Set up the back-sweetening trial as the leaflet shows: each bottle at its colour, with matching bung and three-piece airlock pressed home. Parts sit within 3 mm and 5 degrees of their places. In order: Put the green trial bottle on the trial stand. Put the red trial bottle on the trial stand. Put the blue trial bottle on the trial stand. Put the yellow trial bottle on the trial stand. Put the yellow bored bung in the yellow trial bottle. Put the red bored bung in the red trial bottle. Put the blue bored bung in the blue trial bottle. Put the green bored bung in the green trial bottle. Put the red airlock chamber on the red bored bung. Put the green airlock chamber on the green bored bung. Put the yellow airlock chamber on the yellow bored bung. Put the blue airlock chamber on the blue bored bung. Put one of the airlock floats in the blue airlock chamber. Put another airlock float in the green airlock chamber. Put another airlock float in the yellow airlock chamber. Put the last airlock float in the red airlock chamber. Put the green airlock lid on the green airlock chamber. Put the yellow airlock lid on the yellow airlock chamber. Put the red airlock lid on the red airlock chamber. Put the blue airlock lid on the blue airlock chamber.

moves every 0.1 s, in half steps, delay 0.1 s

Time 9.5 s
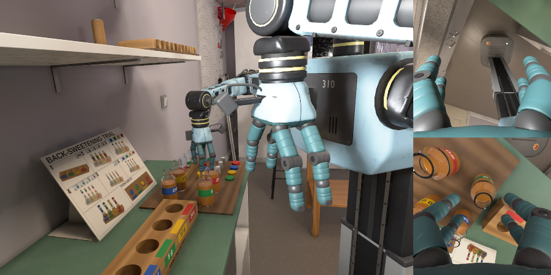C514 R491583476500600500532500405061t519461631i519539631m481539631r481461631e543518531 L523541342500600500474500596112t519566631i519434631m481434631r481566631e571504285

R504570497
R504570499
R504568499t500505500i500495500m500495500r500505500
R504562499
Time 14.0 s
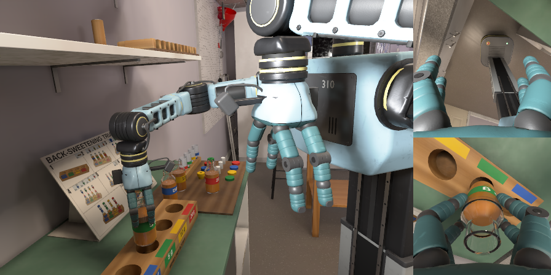C514 R455585401500600500532500405038t519473630i519527631m481527631r481474631e489524469 L524541341500600500474500596112t519566631i519434631m481434631r481566631e572504285

hold
hold
R503498504
R503502504
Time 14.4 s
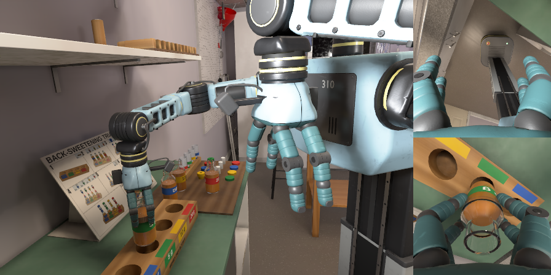C514 R454585401500600500532500405038t519473630i519527631m481527631r481474631e489524469 L524541341500600500474500596112t519566631i519434631m481434631r481566631e572504285

R503506504500498498500
R503508504
R504510501t499517495i501474491m501474491r501525491
R504510501500500500500i501474491m501474491r501525491
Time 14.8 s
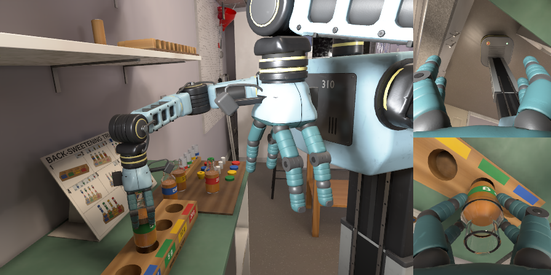C514 R454587401501600500533500405038t519473630i519527631m481527631r481474631e489524469 L524541341500600500474500596112t519566631i519434631m481434631r481566631e572504285

R502510502i501474491m501474491r501525491
R502510502i501474491m501474491r501525491
R502510502i501474491m501474491r501525491
R502512502i501474491m501474491r501525491
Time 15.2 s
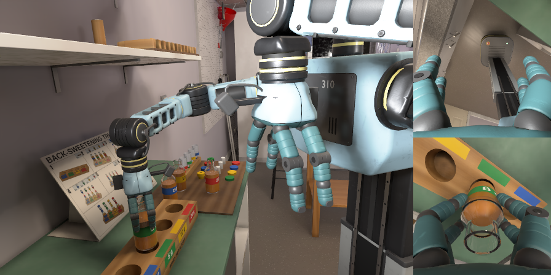C514 R455589401501600500533500405038t519473630i519527631m481527631r481474631e490525469 L524541341500600500474500596112t519566631i519434631m481434631r481566631e572504285

R503512504i501474491m501474491r501525491
R503512504i501474491m501474491r501525491
R503510504i501474491m501474491r501525491
R502510502i501474491m501474491r501525491
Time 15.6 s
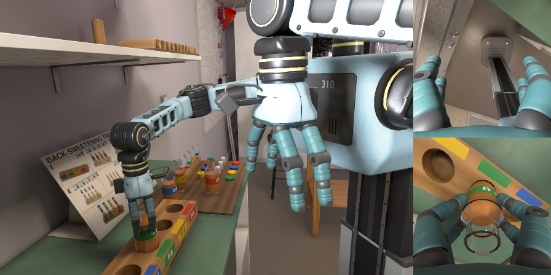C514 R455591401501600501533500405038t519473630i519527631m481527631r481474631e490526468 L524541341500600500474500596112t519566631i519434631m481434631r481566631e572504285

R502510502i501474491m501474491r501525491
R502512502i501474491m501474491r501525491
R502512502i501474491m501474491r501525491
R502510502i501474491m501474491r502525491
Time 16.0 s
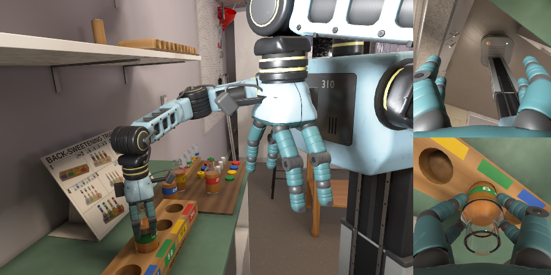C514 R455594401501600501533500405038t519473630i519527631m481527631r481474631e490527468 L524541341500600500474500596112t519566631i519434631m481434631r481566631e572504285

R502510502i502474491m502474491r502525491
R502510502i502474491m502474491r502525491
R502512502i502474491m502474491r502525491
R502512502i502474491m502474491r502525491
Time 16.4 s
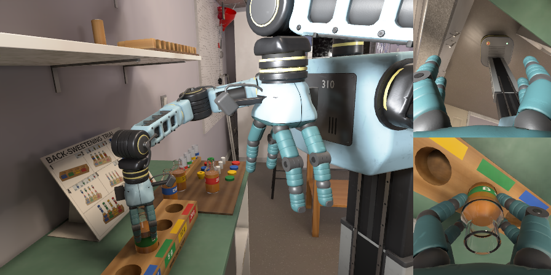C514 R455596401501600501533500405038t519473630i519527631m481527631r481474631e490528468 L524541341500600500474500596112t519566631i519434631m481434631r481566631e572504285

R502510502i502474491m502474491r502525491
R502510502i502474491m502474491r502525491
R502508502i502474491m502474491r502525491
Ri502474491m502474491r502525491
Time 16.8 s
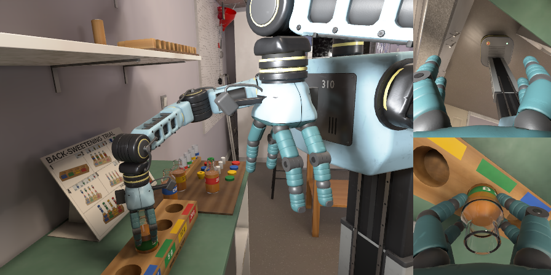C514 R455598401501600500533500405038t519473630i519527631m481527631r481474631e490529468 L524541341500600500474500596112t519566631i519434631m481434631r481566631e572504285

Ri502474491m502474491r502525491
Ri502474491m502474491r502525491
Ri502474491m502474491r502525491
Ri502474491m502474491r502525491
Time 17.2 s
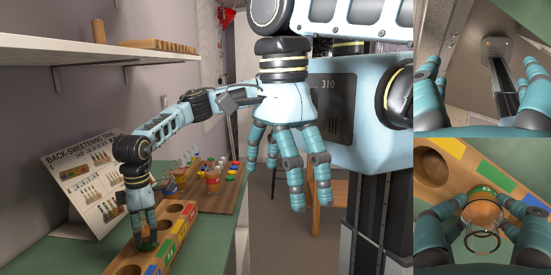C514 R455599401501600500533500405038t519473630i519527631m481527631r481474631e490530467 L524541341500600500474500596112t519566631i519434631m481434631r481566631e572504285

R502500502t499513497i501480494m501480494r501519494
Rt500504499i500493498m500493498r500507498
Rt500499500i500501500m500501500r500499500
Rt500497500i500503500m500503500r500497500
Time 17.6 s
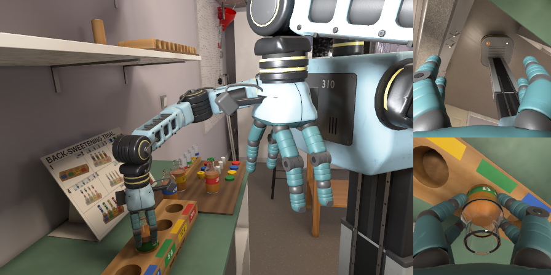C514 R455599401501600500533500405040t519472631i519528631m481528631r481473631e490530467 L524541341500600500474500596112t519566631i519434631m481434631r481566631e572504285

Rt500495500i500505500m500505500r500495500
Rt500489500i500511500m500512500r500487500
Ri500511500r500487500
Rt500495500i500506500m500507500r500492500
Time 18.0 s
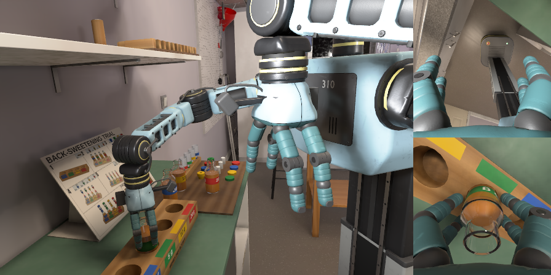C514 R455599401501600500533500405056t519464631i519535631m481535631r481465631e490530467 L524541341500600500474500596112t519566631i519434631m481434631r481566631e572504285

Rm500502500r500498500
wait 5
R503478504
R503454504
R505422507
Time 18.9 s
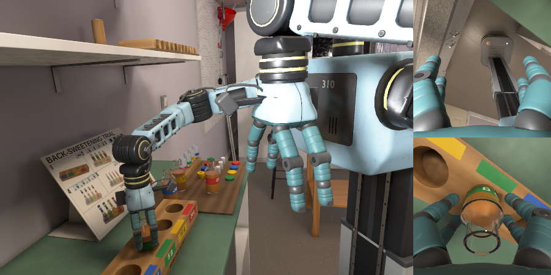C514 R455598401501600500533500405062t519461631i519539631m481539631r481461631e490529467 L524541341500600500474500596112t519566631i519434631m481434631r481566631e572504285

R513402516e497450525
R525400536
R540412559500502500500
R556436587500504500500
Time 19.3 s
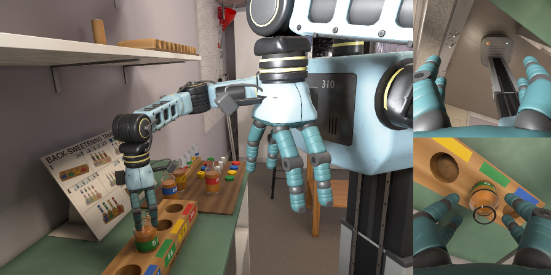C514 R456585403500600500532500405062t519461631i519539631m481539631r481461631e490523472 L524541341500600500474500596112t519566631i519434631m481434631r481566631e572504285

R564458612502508498500
R565478628502510498500
R561488637502512498500
R558496642502512498500
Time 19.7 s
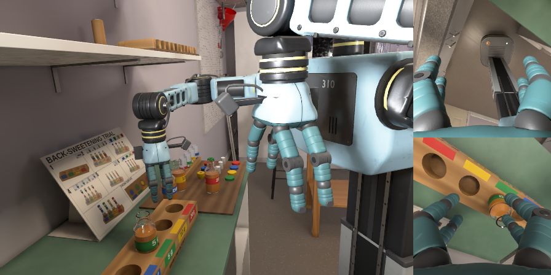C514 R465576419500600500529500404062t519461631i519539631m481539631r481461631e494519490 L524541341500600500474500596112t519566631i519434631m481434631r481566631e572504285

R556500642502512498500
R556504642502514498500
R556506642502514498500
R558508642502514498500
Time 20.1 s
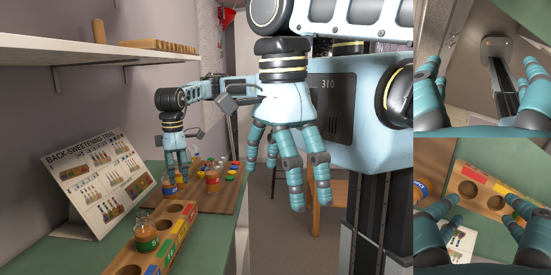C514 R474576442499600500523500403062t519461631i519539631m481539631r481461631e507519511 L524541342500600500474500596112t519566631i519434631m481434631r481566631e572504285

R558510642502514498500
R560510641502516498500
R560512641502516500500
R561512639502514500500
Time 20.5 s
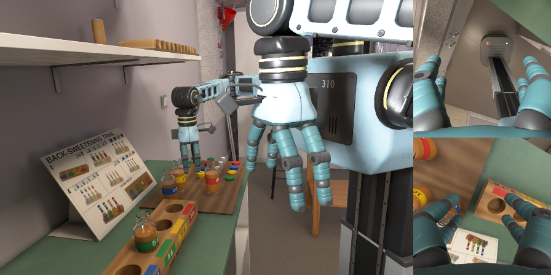C514 R483577464500600500515500401062t519461631i519539631m481539631r481461631e528519526 L524541342500600500474500596112t519566631i519434631m481434631r481566631e572504285

R559510637502510500500e649494532
R556514630502508500500e638498518 Le500494502
R551518618
R544522600
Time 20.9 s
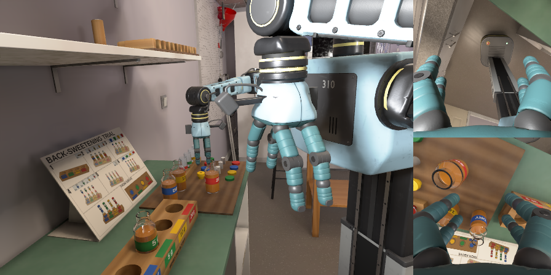C514 R492579487499600500508500400062t519461631i519539631m481539631r481461631e553517533 L524541342500600500474500596112t519566631i519434631m481434631r481566631e572504285

R536520579
R524514550
hold
hold
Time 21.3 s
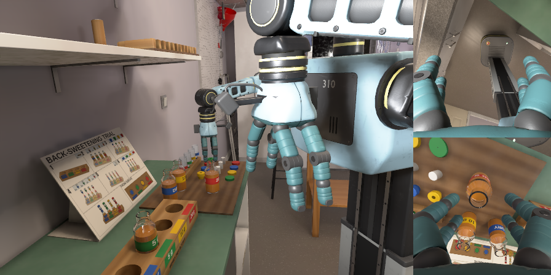C514 R498582501499600500507500400062t519461631i519539631m481539631r481461631e567516532 L524541342500600500474500596112t519566631i519434631m481434631r481566631e572503285

hold
hold
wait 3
R504500497
hold
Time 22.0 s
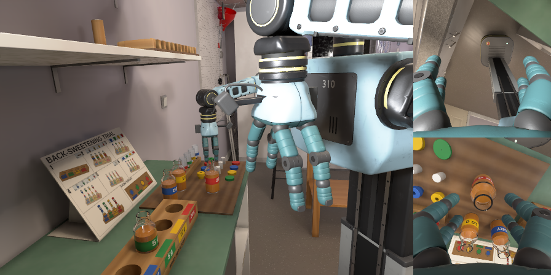C514 R498583502500600500507500400062t519461631i519539631m481539631r481461631e568516532 L524541342500600500474500596112t519566631i519434631m481434631r481566631e572503285

hold
hold
R502528500
R502560500
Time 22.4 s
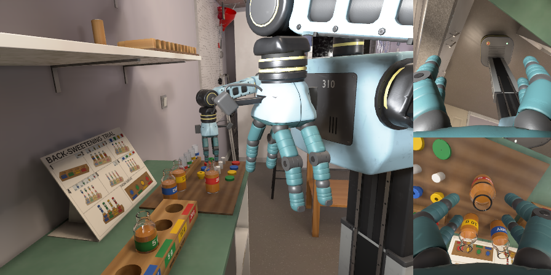C514 R498583502499600500507500400062t519461631i519539631m481539631r481461631e568516532 L523541342500600500474500596112t519566631i519434631m481434631r481566631e572503285

R502586500e474506503
R502590500500500500500t499505500i500495500m500495500r500505500
R504578499
R504558499t500505500i500495500m500495500r500505500
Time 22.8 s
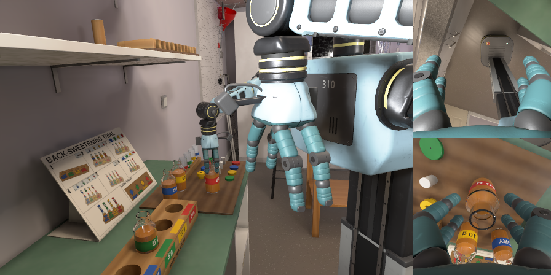C514 R498596502500600500507500400058t519463631i519537631m481537631r481463631e564517533 L523541342500600500474500596112t519566631i519434631m481434631r481566631e572503285

R504534499t500505500i500495500m500495500r500505500
R504516499t500505500i500495500m500495500r500505500
Rt500505500i500495500m500495500r500505500
Rt500505500i500495500m500495500r500505500
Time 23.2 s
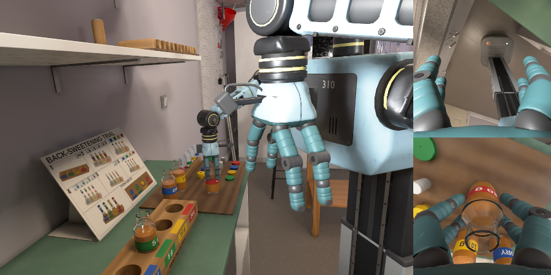C514 R498602502500600500507500400046t519469631i519532631m481532631r481468631e561517533 L524541342500600500474500596112t519566631i519434631m481434631r481566631e572503285

Rt500505500i500495500m500495500r500505500
Rt500504500i500495500m500495500r500505500
Rt500501500i500498500m500498500r500502500
Rt500507498i500489497m500489497r500511497
R502492500t500513496i500479493m500478493r500521493
R502478500t500517494i500473490m500473490r500527490
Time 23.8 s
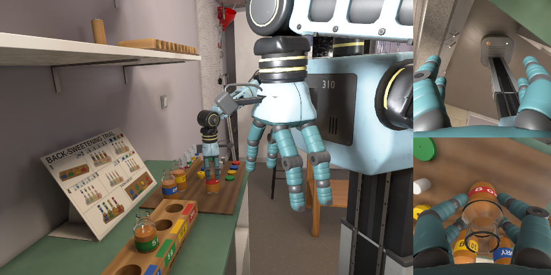C514 R498602502500600500507500400039t519473631i519528631m481529631r481472631e561517533 L524541342500600500474500596112t519566631i519434631m481434631r481566631e572503285

R496460491t500516495i500474491m500474491r500526491
R489444476
R476434452
R461430426
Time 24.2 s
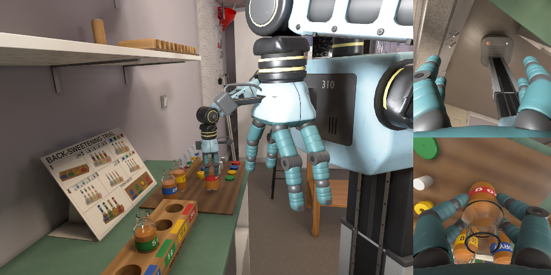C514 R497598501500600500507500400036t519475630i519527631m481527631r481474631e562516533 L523541342500600500474500596112t519566631i519434631m481434631r481566631e572503285

R449434406
R441442393 L502500498
R437454386
R434466380
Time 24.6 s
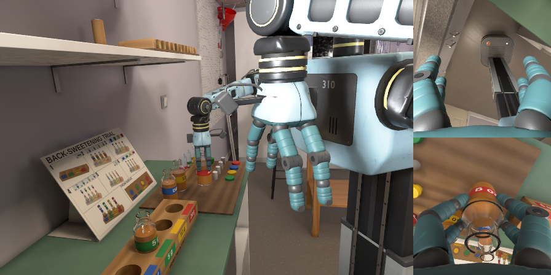C514 R490587487500600501507501400036t519475630i519527631m481527631r481474631e549518532 L523541342500600500474500596112t519566631i519434631m481434631r481566631e572503285

R434476378
R436484378e364504441
R438492382e377502432
R442502391e393498431
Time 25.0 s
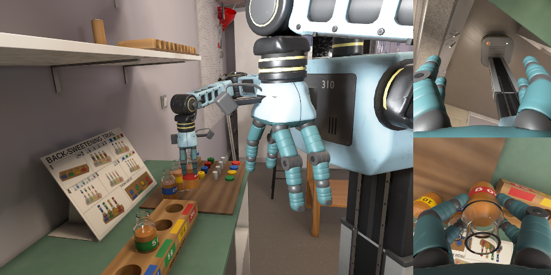C514 R478583468501600501507501400036t519475630i519527631m481527631r481474631e527520526 L523541342500600500474500596112t519566631i519434631m481434631r481566631e572503285

R449508406
R459510424
R471508446
R486506470
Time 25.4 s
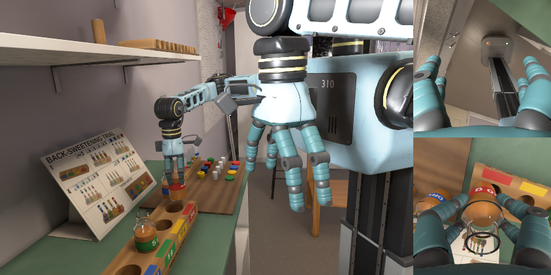C514 R469584452501600501507501400036t519475630i519527631m481527631r481474631e511520515 L523541342500600500474500596112t519566631i519434631m481434631r481566631e572503285

hold
hold
hold
hold
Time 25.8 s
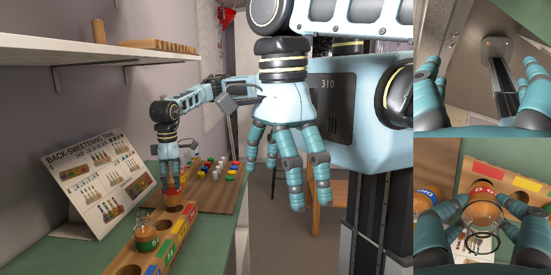C514 R467585448500600500507500400036t519475630i519527631m481527631r481474631e508520512 L524541342500600500474500596112t519566631i519434631m481434631r481566631e572503285

hold
R500500500
R500502500
R500506500
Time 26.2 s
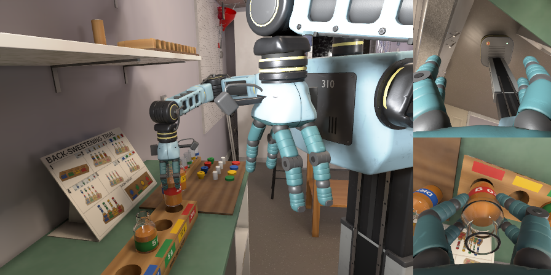C514 R467585448500600500507500400036t519475630i519527631m481527631r481474631e508520512 L523541342500600500474500596112t519566631i519434631m481434631r481566631e572503285

R502508502
R502510502
R502510502
R502512500
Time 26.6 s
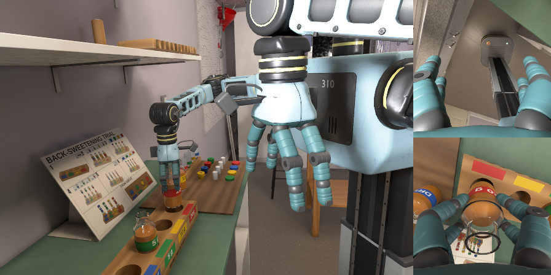C514 R467587448500600500507500400036t519475630i519527631m481527631r481474631e508521511 L523541342500600500474500596112t519566631i519434631m481434631r481566631e572503285

R504512499
R504512499
R502510500
R502510500
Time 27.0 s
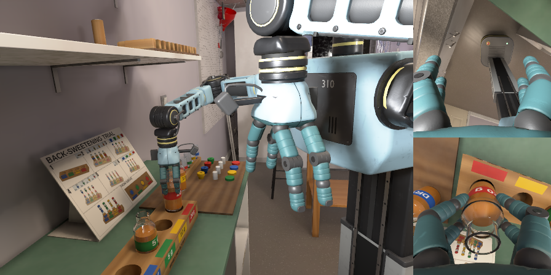C514 R467589448500600500507500400036t519475630i519527631m481527631r481474631e508521511 L523541342500600500474500596112t519566631i519434631m481434631r481566631e572503285

R502510500
R502512502
R502512502
R502512502
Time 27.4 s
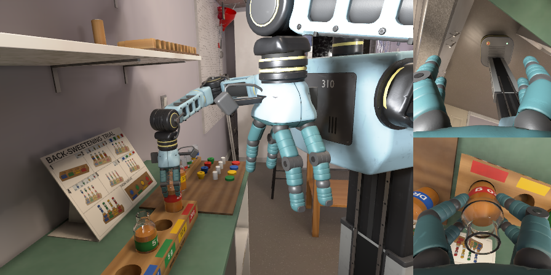C514 R466592448500600500507500400036t519475630i519527631m481527631r481474631e508522511 L523541342500600500474500596112t519566631i519434631m481434631r481566631e572503285

R504510499
R504510499
R504510499
R502512500
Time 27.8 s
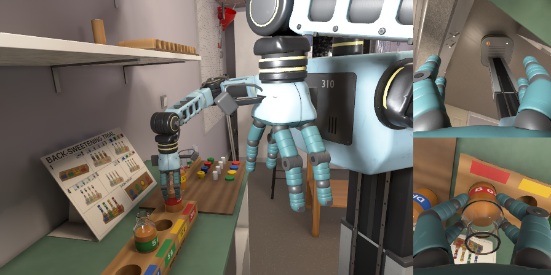C514 R467594448500600500507500400036t519475630i519527631m481527631r481474631e507523511 L523541342500600500474500596112t519566631i519434631m481434631r481566631e572503285

R502512500
R502512500
R502512500
R504510501
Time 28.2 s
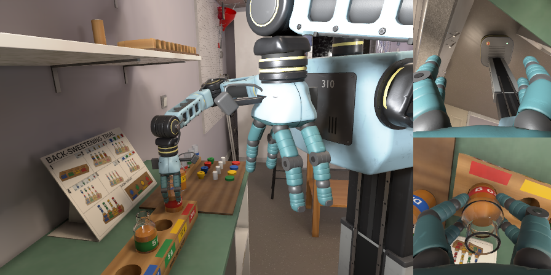C514 R466596448500600500507500400036t519475630i519527631m481527631r481474631e507524510 L523541342500600500474500596112t519566631i519434631m481434631r481566631e572503285

R504510501
hold
R502502500
hold
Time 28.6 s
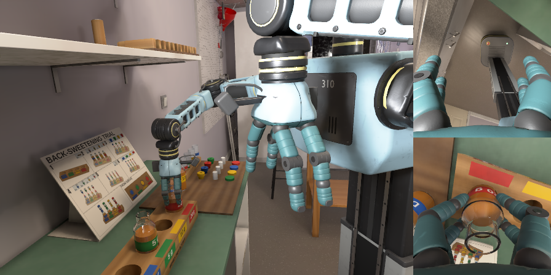C514 R467598448500600500507500400036t519475630i519527631m481527631r481474631e507524510 L523541342500600500474500596112t519566631i519434631m481434631r481566631e572503285

hold
R502500500t499511497i501480494m501480494r501519494
Rt500504500i500493499m500493499r500507499
Rt500499500i500501500m500501500r500499500
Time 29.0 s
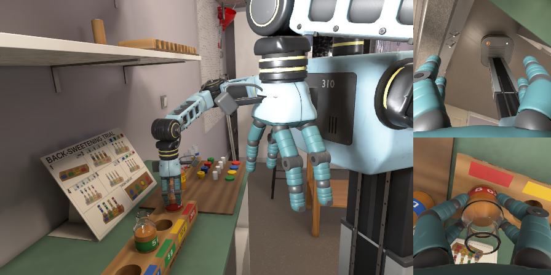C514 R467599448500600500507500400036t519475630i519527631m481527631r481473631e507524510 L524541342500600500474500596112t519566631i519434631m481434631r481566631e572503285

Rt500497500i500503500m500503500r500497500
Rt500496500i500505500m500505500r500496500
Rt500488500i500512500m500512500r500489500
Rt500488500i500510500m500510500
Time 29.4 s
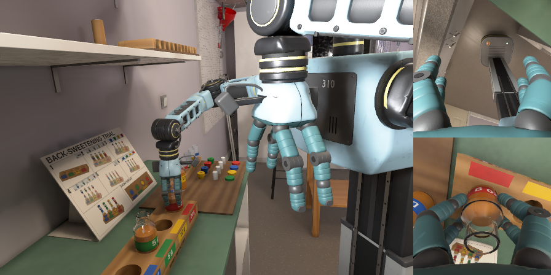C514 R467599448500600500507500400042t519471630i519530631m481530631r481470631e507524510 L524541342500600500474500596112t519566631i519434631m481434631r481566631e572503285

Rt500492500i500507500m500506500r500493500
Rt500498500i500502500
hold
hold
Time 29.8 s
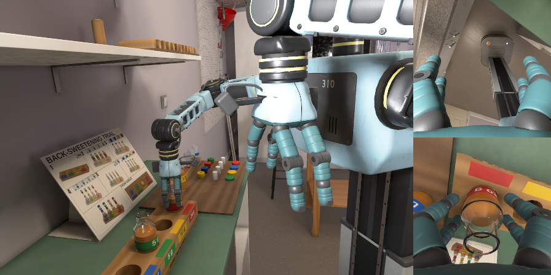C514 R467599448500600500507500400062t519461631i519539631m481539631r481461631e507524510 L524541342500600500474500596112t519566631i519434631m481434631r481566631e572503285

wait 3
R502478500
R502454502
R503426504
R502410510500502500500
R499410525500504500500
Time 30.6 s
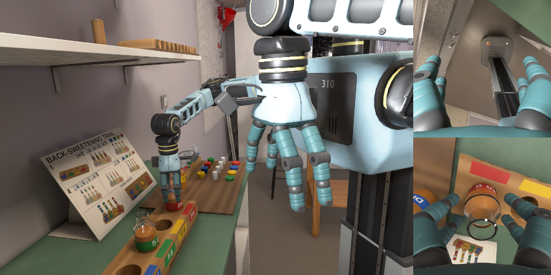C514 R467593448500600500507500400062t519461631i519539631m481539631r481461631e508523511 L523541342500600500474500596112t519566631i519434631m481434631r481566631e572503285

R496422542500508498500
R487444572500518498500
R480466596500526498500
R473488613500532500500
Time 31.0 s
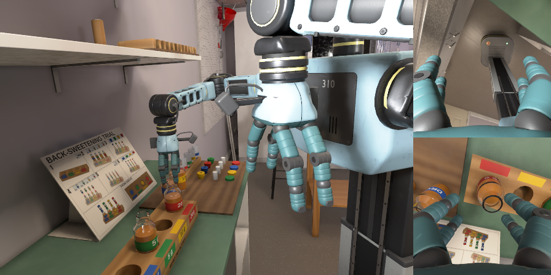C514 R466580454500600500503500400062t519461631i519539631m481539631r481461631e512519515 L524541341500600500474500596112t519566631i519434631m481434631r481566631e572503285

R472506619500534500500
R473516613502528500500
R477520600502518500500
R483520581
